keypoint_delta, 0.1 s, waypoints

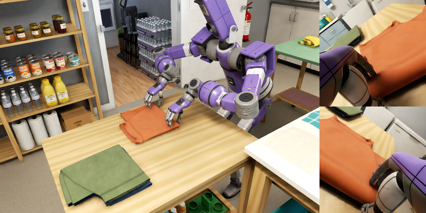R -68 760 1283, -12 99 -10, -84 -16 -51, 44, tips 14 17 124, 21 76 125, 4 77 126, -13 77 122. L 35 760 1107, -16 99 -5, 84 16 52, 44, tips 15 -17 124, 21 -76 125, 4 -76 125, -13 -77 121. Base. Camera 1590, -2 51 86, 100 5 0

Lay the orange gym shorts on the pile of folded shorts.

R500512500495499498503500502t500500500i500500500m500499500 L499512500506501501499500497t500500500m500500500 B499500500
